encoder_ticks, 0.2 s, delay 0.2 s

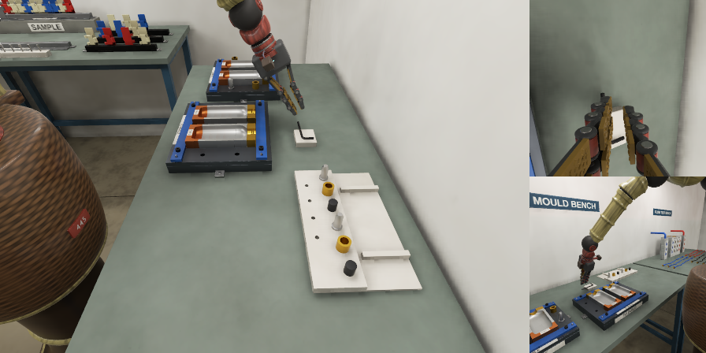R joints -42 30 42 67 -50 26 -12, 652 430 87, 50 0 -87, 86 11 50, 13. Torso joints 321. Camera 629 -334 481, -7 74 -67, 100 9 -1
1574,2390,2523,2811,1482,2345,1915,13,321

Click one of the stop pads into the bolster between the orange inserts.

1663,2392,2437,2897,1678,2331,1657,31,321
